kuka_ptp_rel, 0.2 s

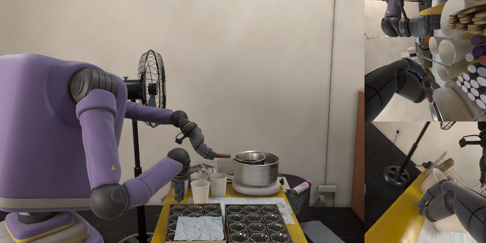R joints -3 31 0 125 -132 67 150, 408 -264 31, 1 1 -100, 71 71 1, 0, tips 17 33 105, 26 44 107, 7 44 107. L joints 81 -15 -81 47 104 -33 -118, 586 -252 147, 58 -55 -60, 70 72 3, 9, tips 17 -28 105, 26 -53 106, 7 -53 106. Torso joints 144. Camera -268 -1142 535, 61 76 -20, 77 -63 -4

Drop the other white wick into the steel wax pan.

R: PTP_REL {A1 0.83, A2 1.33, A3 2.16, A4 4.61, A5 1.44, A6 4.48, A7 3.39}
L: GRIP(0.0)
